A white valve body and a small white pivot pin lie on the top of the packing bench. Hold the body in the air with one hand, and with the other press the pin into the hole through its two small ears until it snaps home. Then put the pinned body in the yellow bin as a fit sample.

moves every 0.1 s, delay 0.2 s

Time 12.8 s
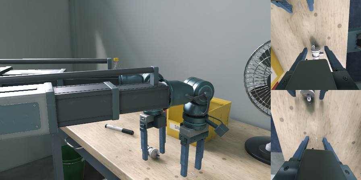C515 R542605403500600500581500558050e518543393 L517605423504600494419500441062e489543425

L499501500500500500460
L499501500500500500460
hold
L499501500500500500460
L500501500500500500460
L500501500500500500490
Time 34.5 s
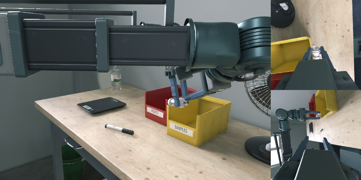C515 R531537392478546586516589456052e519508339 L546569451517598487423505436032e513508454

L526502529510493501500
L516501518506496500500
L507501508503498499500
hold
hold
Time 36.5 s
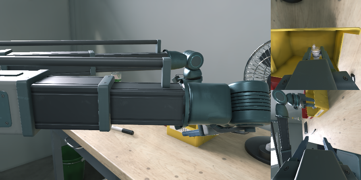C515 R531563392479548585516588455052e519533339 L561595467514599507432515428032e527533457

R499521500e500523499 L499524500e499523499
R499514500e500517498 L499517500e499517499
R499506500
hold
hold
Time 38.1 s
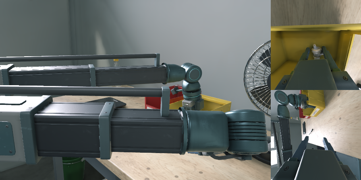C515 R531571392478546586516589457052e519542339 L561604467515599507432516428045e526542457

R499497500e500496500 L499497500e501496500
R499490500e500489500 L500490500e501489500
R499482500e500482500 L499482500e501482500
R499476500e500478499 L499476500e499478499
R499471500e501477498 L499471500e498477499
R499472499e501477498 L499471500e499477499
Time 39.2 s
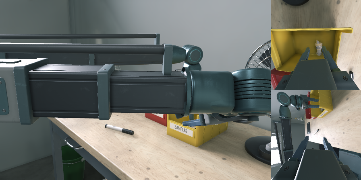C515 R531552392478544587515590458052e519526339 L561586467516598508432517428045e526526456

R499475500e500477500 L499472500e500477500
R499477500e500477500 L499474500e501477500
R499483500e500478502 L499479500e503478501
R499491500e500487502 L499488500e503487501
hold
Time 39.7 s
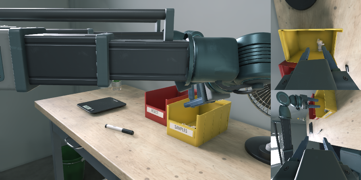C515 R531540392478545587516589457052e519513339 L561573467515598508432516428045e526513457

hold
hold
hold
hold
hold
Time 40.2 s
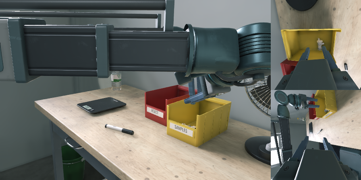C515 R531538392478546586516589457052e519510339 L561571467515599507432516428045e526510457

hold
hold
hold
hold
hold
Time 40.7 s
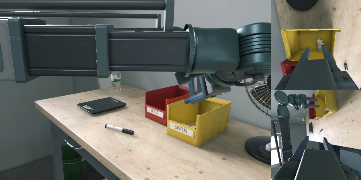C515 R531538392478546586516589457052e519510339 L561571467515599507432516428045e526510457

done
